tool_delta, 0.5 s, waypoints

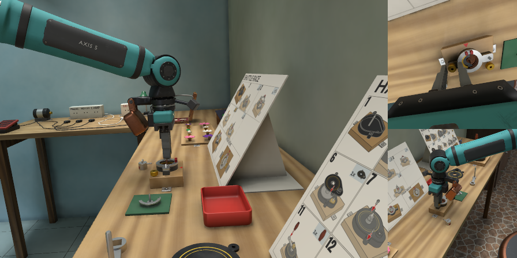R -87 220 761, 0 100 0, 1 0 -100, 25. Camera 284, -1 20 98, 100 5 0

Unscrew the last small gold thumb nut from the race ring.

R500500501500500556499
